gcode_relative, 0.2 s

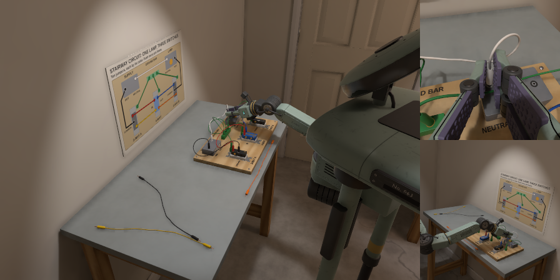R 918 -169 79, 87 24 -44, 27 -96 1, 7. Base. Camera -180 715 823, 69 -48 -54, -58 -81 -2

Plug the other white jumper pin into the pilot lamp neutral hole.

G91 G1 X0.6 Y0.4 Z-3.1 A0.0 B0.0 C0.0 S0.0
